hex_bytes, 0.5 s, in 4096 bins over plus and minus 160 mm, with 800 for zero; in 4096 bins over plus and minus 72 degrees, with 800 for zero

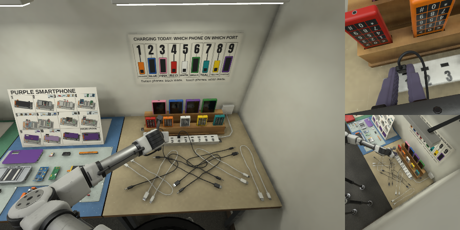R -76 657 530, -3 74 68, 100 0 4, 15. Base. Head -3 44. Camera 723, 0 69 72, 100 0 0

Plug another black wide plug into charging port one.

7EC81C82A800800800FFF800800800800800
